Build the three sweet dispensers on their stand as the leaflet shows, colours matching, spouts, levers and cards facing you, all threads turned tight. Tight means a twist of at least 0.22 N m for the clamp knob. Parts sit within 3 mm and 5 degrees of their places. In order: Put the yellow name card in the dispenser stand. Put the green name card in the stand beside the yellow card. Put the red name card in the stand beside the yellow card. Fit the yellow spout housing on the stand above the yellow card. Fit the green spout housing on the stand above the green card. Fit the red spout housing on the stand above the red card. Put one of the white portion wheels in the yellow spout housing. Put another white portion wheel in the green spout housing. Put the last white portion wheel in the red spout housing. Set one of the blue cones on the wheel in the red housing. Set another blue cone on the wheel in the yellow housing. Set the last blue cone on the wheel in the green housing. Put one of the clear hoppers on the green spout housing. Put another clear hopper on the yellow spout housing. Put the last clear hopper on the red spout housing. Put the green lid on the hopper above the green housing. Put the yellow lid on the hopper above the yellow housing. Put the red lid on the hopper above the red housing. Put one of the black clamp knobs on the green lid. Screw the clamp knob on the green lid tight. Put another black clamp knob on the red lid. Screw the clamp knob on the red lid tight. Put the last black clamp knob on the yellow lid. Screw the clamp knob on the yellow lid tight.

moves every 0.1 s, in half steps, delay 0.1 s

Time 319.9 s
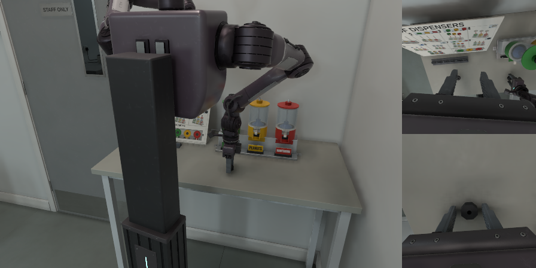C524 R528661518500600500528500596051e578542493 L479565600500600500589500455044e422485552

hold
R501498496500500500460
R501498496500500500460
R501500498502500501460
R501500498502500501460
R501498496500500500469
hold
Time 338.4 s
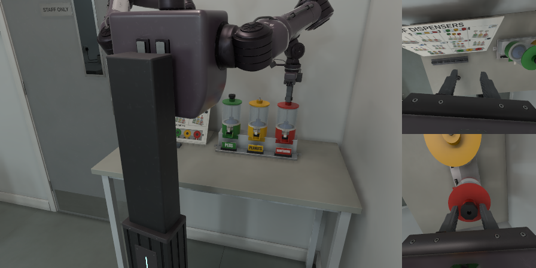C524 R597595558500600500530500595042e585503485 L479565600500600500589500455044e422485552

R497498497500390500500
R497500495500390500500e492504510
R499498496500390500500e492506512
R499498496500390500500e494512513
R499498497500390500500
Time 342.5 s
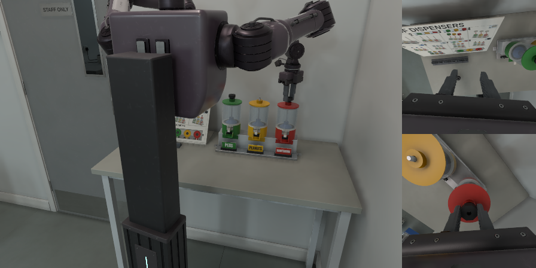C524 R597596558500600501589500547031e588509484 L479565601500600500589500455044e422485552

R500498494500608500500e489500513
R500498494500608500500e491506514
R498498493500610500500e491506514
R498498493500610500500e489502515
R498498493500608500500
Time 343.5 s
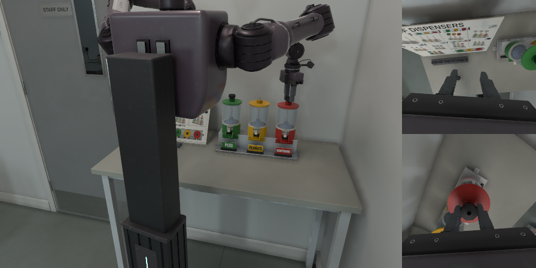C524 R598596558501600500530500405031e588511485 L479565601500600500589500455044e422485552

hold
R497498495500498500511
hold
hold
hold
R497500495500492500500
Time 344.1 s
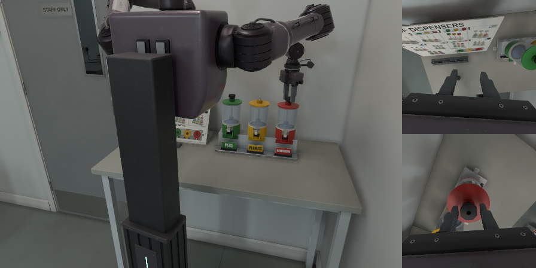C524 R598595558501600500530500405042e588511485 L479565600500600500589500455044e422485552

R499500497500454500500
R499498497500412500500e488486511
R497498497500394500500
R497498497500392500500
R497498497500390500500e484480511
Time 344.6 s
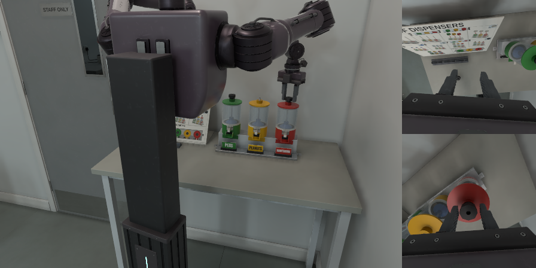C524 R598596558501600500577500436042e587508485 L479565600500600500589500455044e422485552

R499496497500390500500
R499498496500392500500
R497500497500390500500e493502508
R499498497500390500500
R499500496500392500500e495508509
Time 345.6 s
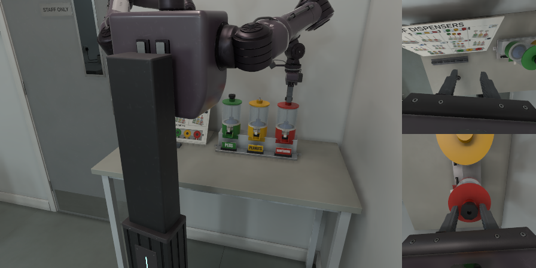C524 R598596557499600500515500599042e585503485 L479565600500600500589500455044e422485552

R499498497500390500500e492506512
R499498497500390500500e494512511
R499500496500392500500e495510509
R499500496500390500500
R499498496500390500500e492506510
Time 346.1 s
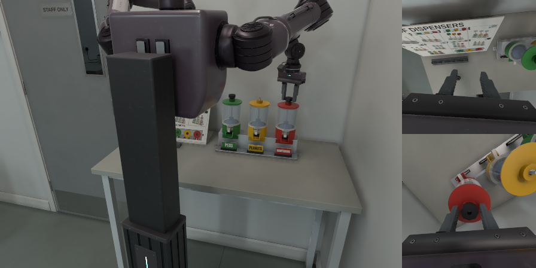C524 R598596557499600499421500562042e585504486 L479565600500600500589500455044e422485552

R499496497502392501500
R499500496500392500500e493506508
R499498496500390500500e495510509
R499498496500390500500e494508511
R499498497500390500500e492504510
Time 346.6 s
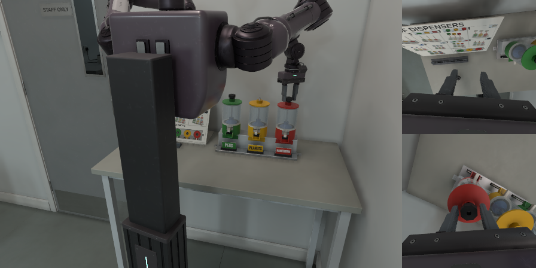C524 R598596557500600499408500462042e585503486 L479565600500600500589500455044e422485552

R497500497500398500460
R497498497500438500460
R499498497500480500460
R499498497500498500464
hold
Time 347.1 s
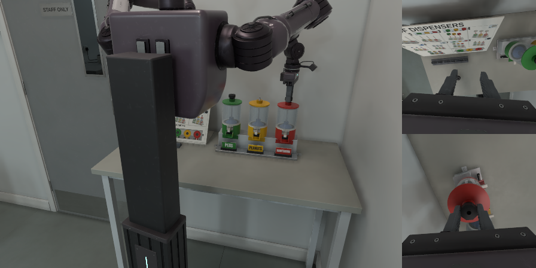C524 R598596558501600499454500411031e584502486 L479565600500600500589500455044e422485552

hold
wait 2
R499500496500546500500
R499500496500594500500
R499500496500610500500
R499500496500610500500
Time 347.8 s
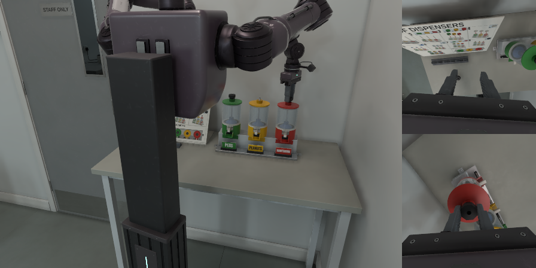C524 R598596558500600499426500433031e585504486 L479565600500600500589500455044e422485552

R499500496500610500500
R499500496500610500500e498514506
R499500496500610500500e496506505
R499500496500608500500
R499500496500610500500e496508507
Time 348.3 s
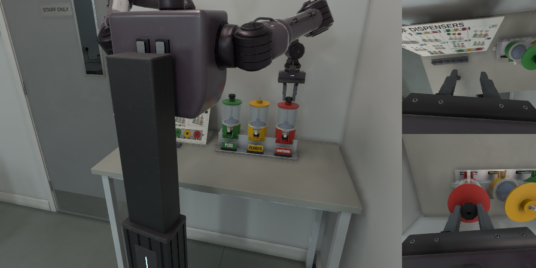C524 R598596558500600499405500531031e587508485 L479565600500600500589500455044e422485552

R499500496500610500500e491496508
R499500496500610500500
R499500496500610500500e495506509
R499500496500610500500e492500510
R499500496500610500500e493502508
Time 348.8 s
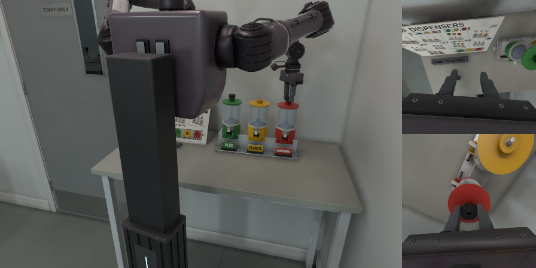C524 R597596558499600500481500598031e587509485 L479565601500600500589500455044e422485552

R499500496500610500500e495508509
R499500496500610500500e496506507
R499500496500608500500e493502508
R500500494500608500500e492504512
R500500494500610500500e492504512
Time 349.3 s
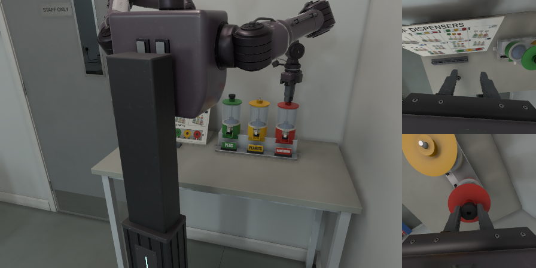C524 R597596558500600501576500565031e588509484 L479565600500600500589500455044e422485552

R500500494500610500500e492504512
R500500494500610500500e491506514
R500500494500610500500e492504512
R500500494500610500500e491506514
R500500494500610500500e491508514
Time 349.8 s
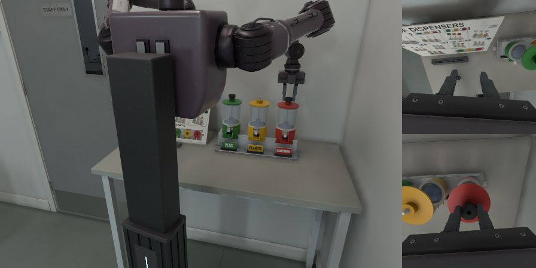C524 R598596558501600501594500466031e587508485 L479565601500600500589500455044e422485552

R500500494500610500500
R500500494500602500500
R500500494500564500500
hold
hold
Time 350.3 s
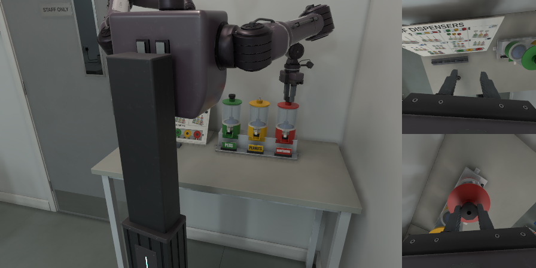C524 R598596558501600500531500405031e588512485 L479565601500600500589500455044e422485552

hold
R499500496500500500511
hold
hold
hold
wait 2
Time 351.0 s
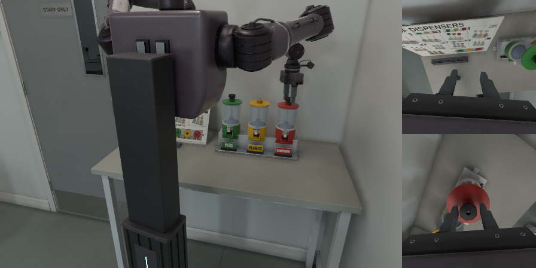C524 R598596557501600500530500404042e588512485 L479565600500600500589500455044e422485552

R497496497500472500500
R497496497500426500500e488486511
R497498497500398500500
R497498497500388500500
R497500497500388500500e484478511
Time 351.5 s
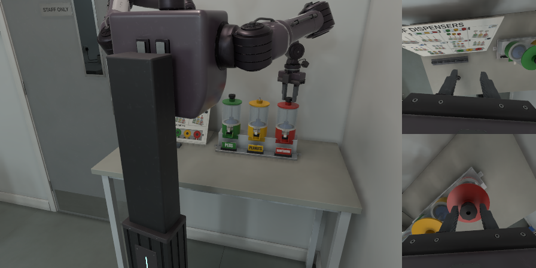C524 R598596558501600500570499429042e587509485 L479565600500600500589500455044e422485552

R497498497500388500500
R499498496500388500500
R499498496500386500500e490498509
R499498497500386500500e496508507
R499500496500388500500
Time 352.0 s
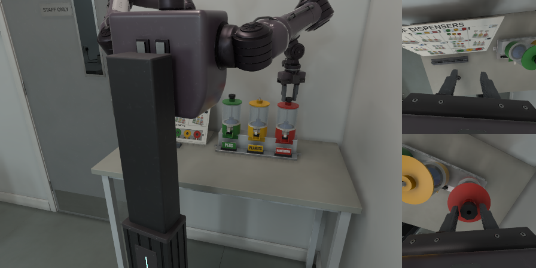C524 R598596558500600501596500530042e585503485 L479565600500600500589500455044e422485552

R499500496500388500500e492502510
R497498497500386500500e493504508
R497498495500388500500e495508509
R497498495500388500500e495510509
R499500496500386500500
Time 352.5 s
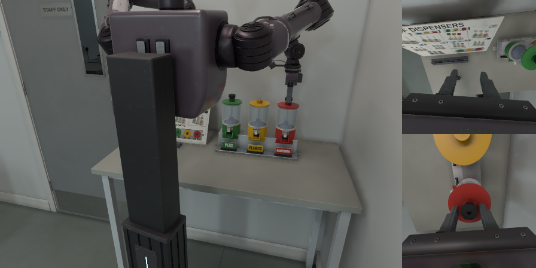C524 R597596558500600500518500598042e585503485 L479565600500600500589500455044e422485552

R499500496500386500500e492506510
R499496497500388500500e494510511
R499498496500388500500e494510511
R499498497502412501460
R499500496500458500460
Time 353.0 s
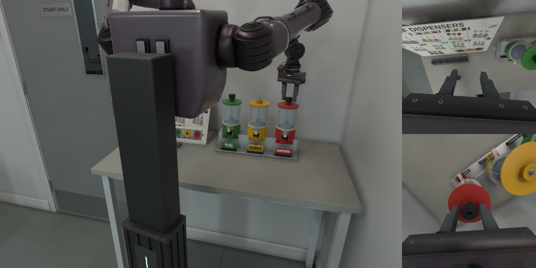C524 R598596557500600500421500562042e585504486 L479565600500600500589500455044e422485552

R499498496500490500460
hold
hold
R499498496500502500469
hold
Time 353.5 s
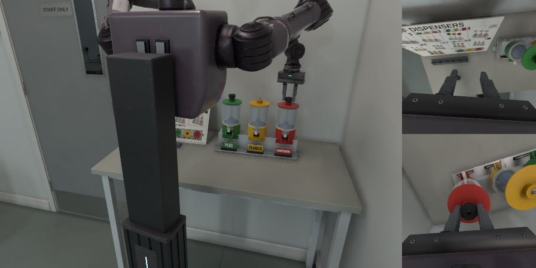C524 R597596557499600500411499546031e585503486 L479565600500600500589500455044e422485552

R499498496500500500500
hold
hold
R499498496500548500500
R499498496500596500500
R499500496500610500500
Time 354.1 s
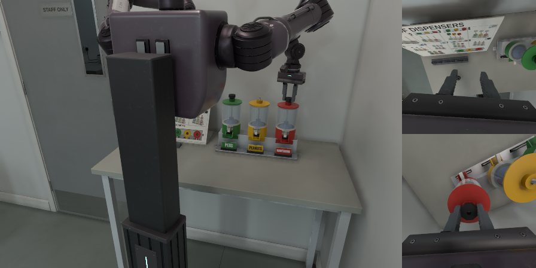C524 R597596558499600500426499567031e586504485 L479565600500600500589500455044e422485552

R499500496500610500500
R499500496500612500500e497516509
R499500496500612500500e492504512
R499498496498612499500
R499498496500610500500e491504514
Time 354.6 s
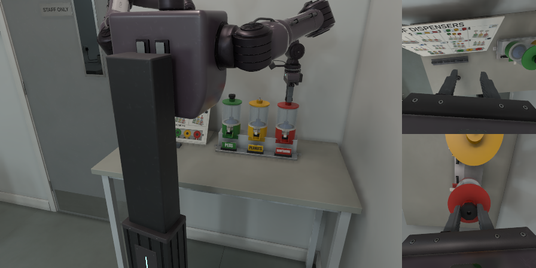C524 R597596558500600501524499597031e587508484 L479565600500600500589500455044e422485552

R500498494500610500500e492500510
R500498494500612500500e492502512
R500498494499612502500e491506514
R500498494499612502500e491508514
R500498494500612500500e489500513
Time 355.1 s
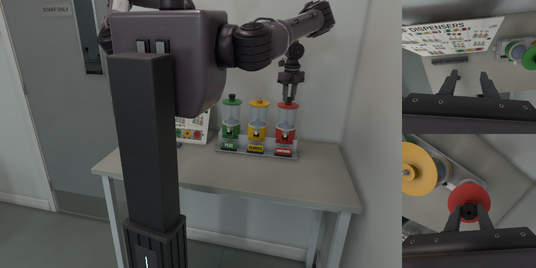C524 R598596558501600501597499526031e588509484 L479565601500600500589500455044e422485552

R500498494500612500500
R500500494499612502500e492508512
R500500494499606502500
R498498493500566500500
R498498493500524500500
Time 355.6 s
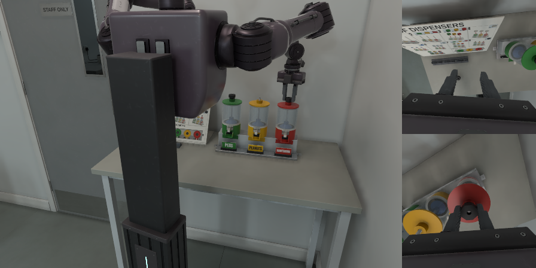C524 R598596558501600500575500433031e588510485 L479565600500600500589500455044e422485552

hold
hold
R499498496500502500500
R497498495500500500514
hold
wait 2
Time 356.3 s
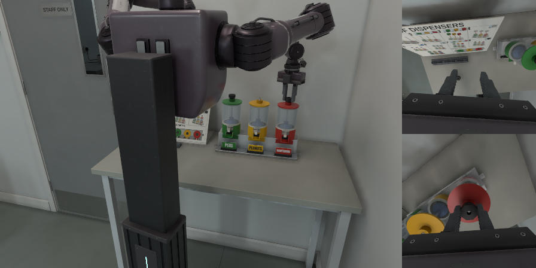C524 R598596558501600500572500431033e588510485 L479565601500600500589500455044e422485552

R499494497 L497502495502500501506
R496474499e484476511 L488520485
R489450494500496500500e484458505 L478542471500498500500
R460436482500488500500e493452489 L465564459498494499500
R433436467500478500500e499450477 L455578451500490500500
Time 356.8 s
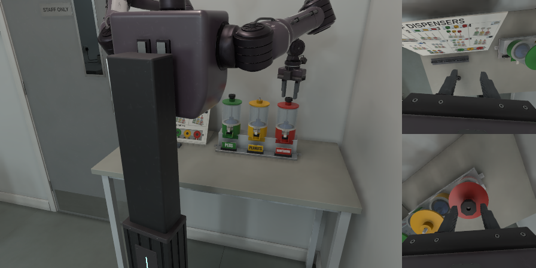C524 R597590557501600500573500432045e587505484 L477570597499600500590501456048e418487552

R434432457498472499500e495442471 L455584447501488498500
R455428453497472501500e491442470 L457584446501486498500
R493432460499474502500e490450473 L456584447500486500500
R527442471499480502500e486456480 L458584448500486500500e458558505
R535458482499488502500e485470493 L462584449500486500500e457568502
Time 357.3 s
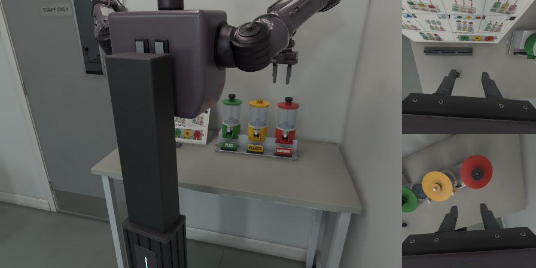C524 R585572548501600500587499451045e587489473 L465594584500600500594500466050e402498553

R529472489 L460586451500486500500e461564497
R515486492 L458586450500486500500e462568494
L456584447500488500500e461572489
L456584447500488500500e467566487
L458586448502486501500e472556484
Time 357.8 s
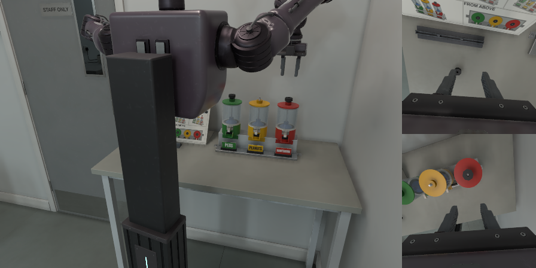C524 R591565545500600500590500456045e586484470 L454618570500600500598500479050e389517551

L460586449502486501500
L462584451500488500500e480540485
L467576459501490498500e486538485
L472566465
L479548474500498500500
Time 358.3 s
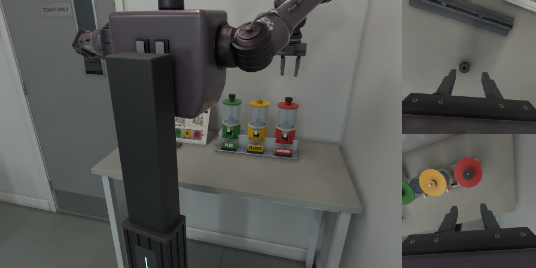C524 R591565545500600500590500456045e586484470 L443642557500600500600500491050e382530546

L489532484e501520498
L496516492
L499504496
hold
hold
